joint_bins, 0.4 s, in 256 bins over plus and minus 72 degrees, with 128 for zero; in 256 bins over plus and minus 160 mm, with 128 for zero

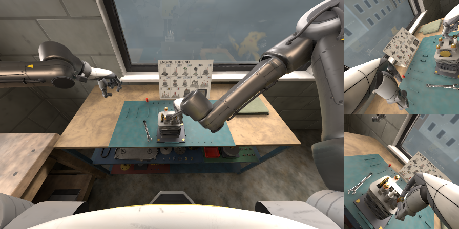R joints 103 45 -119 141 30 -68 124, 493 -30 209, 3 0 -100, 97 25 3, 4, tips 17 36 122, 18 66 124, 7 47 71, -11 44 64. L joints 85 89 -90 129 77 -40 31, 581 286 296, 0 0 -100, -81 58 0, 13, tips 16 -30 123, 18 -72 124, 7 -47 80, -11 -44 71. Torso joints 824. Base. Head 0 50. Camera 133 0 668, 64 0 -77, 0 -100 0

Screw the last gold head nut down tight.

127 131 127 127 123 136 119 20 128 127 128 128 129 128 128 128 132 128 128 131 128 128 128 128 128 128 128 32 128 128 128 128 128 128 128 128 128 128 128 128 128 128 128 128 128 128
